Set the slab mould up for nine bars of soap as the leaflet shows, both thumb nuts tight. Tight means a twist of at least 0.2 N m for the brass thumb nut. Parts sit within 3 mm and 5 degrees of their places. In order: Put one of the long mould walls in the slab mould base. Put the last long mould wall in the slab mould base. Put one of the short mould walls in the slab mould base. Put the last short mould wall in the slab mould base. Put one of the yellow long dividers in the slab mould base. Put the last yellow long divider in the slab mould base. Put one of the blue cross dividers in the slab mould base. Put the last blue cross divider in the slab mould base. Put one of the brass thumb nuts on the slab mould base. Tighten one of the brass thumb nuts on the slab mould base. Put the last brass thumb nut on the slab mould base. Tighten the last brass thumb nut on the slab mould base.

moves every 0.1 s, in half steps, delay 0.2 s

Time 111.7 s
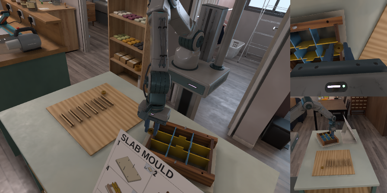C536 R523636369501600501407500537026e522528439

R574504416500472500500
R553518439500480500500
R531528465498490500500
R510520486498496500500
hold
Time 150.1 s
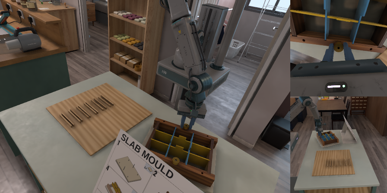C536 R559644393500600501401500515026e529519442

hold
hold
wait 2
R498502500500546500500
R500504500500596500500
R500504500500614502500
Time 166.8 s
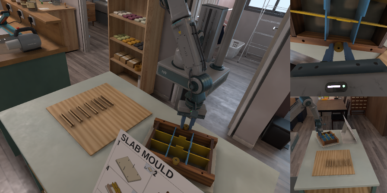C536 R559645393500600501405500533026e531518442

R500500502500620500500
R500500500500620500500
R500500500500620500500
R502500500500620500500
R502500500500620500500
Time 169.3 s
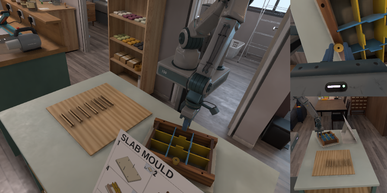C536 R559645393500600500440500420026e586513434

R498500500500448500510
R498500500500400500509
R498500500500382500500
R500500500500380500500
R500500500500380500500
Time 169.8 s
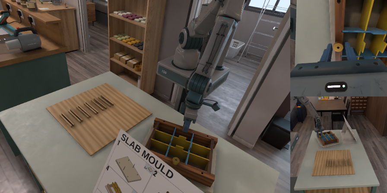C536 R558645393499600500495500400035e579512435

R500500500500382500500
R500500502500382500500
R500500502500382500500
R500500500500382500500
R500500500500382502500
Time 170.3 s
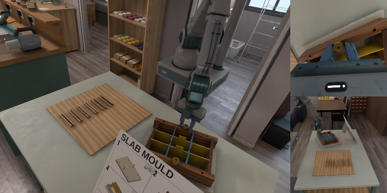C536 R558645393500600500588500452035e567510436

R500500500500382502500
R500500500502382500500
R500500500502382500500
R500500500500382500500
R500500502500382500500
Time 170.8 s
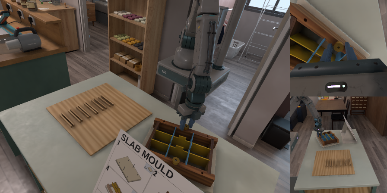C536 R559645393500600501575500567035e555511438

R498500500500382500500
R498500500500382500500
R500500500500382500500
R500500502500382500500
R500500500500382500500
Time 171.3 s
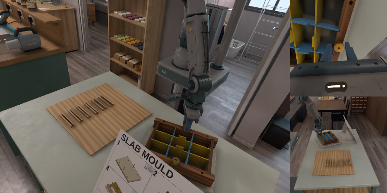C536 R559645393500600501484499599035e543513439

R500500500500382500500
R500500500500382500500
R500500500500380500500
R500500500500398500465
R500500500500480500500
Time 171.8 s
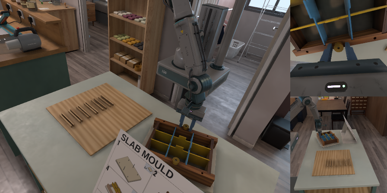C536 R559645393500600501404500528035e529519442

R500500502500570500500
R500500502500612500500
R500500502500620500500
R500500502500620500500
R500500500500620500500
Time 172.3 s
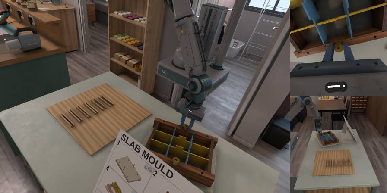C536 R559645393500600500429500570026e535516441

R502500500500620500500
R502500500500620500500
R502500500500618500500e554486494
R502500498500618500500
R502500498500618500500
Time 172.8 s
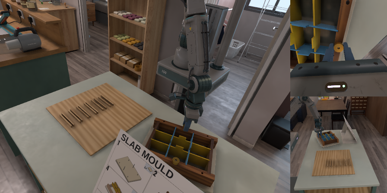C536 R559645393500600501533499594026e548512439

R502500498498618500500
R502500498498620500500
R500500498498620500500
R499500496500618500500
R499500496500618500500
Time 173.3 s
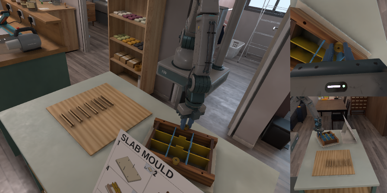C536 R559645393500600501599500512026e560510437

R499500496498618500500
R499500496498618500500
R499500496498618500500
R498500498498620500500
R498500498498620500500
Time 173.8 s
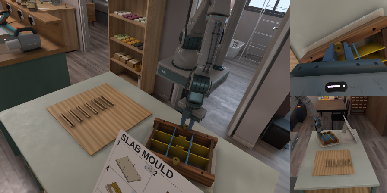C536 R559645393500600501554501416026e572510436

R498500498500618500500
R498500498500618500500
R498500498500612500500
R498500498498570502500
R500500498498526502500
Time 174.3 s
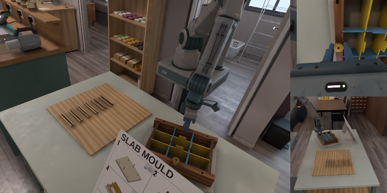C536 R558645393500600500451500413026e583513434

R500500498500506500500
hold
hold
R500500498500520500500
R500500498500540500500
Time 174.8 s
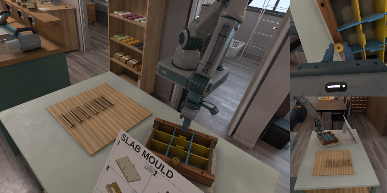C536 R558645393499600500441500419026e585513434

R500500498498550500500
R498500498498550500500
R498500500500550500500
R498500500500546500500
R500500498500528500500
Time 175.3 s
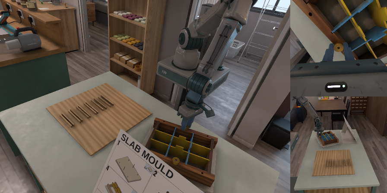C536 R558645393500600500413500451026e590515434

hold
R498500500500502500500
hold
R498500500500502500516
hold
hold
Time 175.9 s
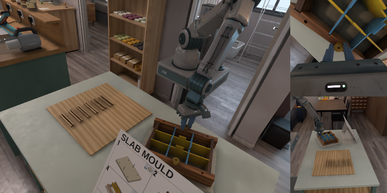C536 R558645393500600500407500462026e591515433

hold
R502496500
R502472500
R500444502498500500500e515468534
R502420510490500502500
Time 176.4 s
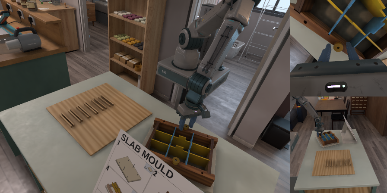C536 R558643392500600500407500463042e592514435

R502412516480500503500
R501420522472502504500
R502434526466502505500
R504444526464500505500
R504448526466498505500
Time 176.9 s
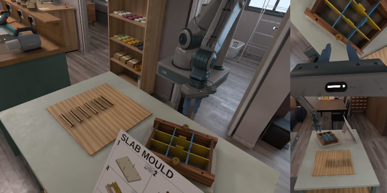C536 R559622397497598480407490465042e589496457

R501456522472498504500
R500468516478498503500
R501484508
hold
R502500500500500500500
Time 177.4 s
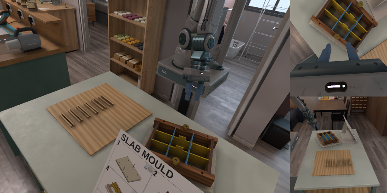C536 R559612402494591458408479467042e578487476

hold
hold
hold
hold
hold
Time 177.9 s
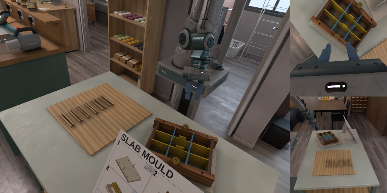C536 R560612402494591458408479467042e578487476

hold
hold
hold
hold
hold
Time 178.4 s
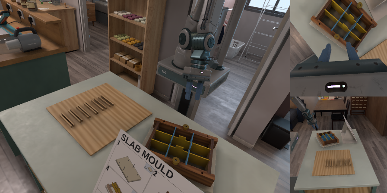C536 R560612402494591458408479467042e578487476

hold
hold
hold
hold
hold
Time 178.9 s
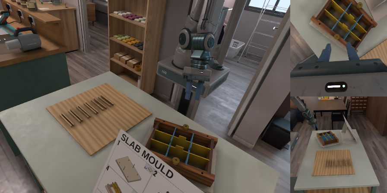C536 R560612402494591458408479467042e578487476

done
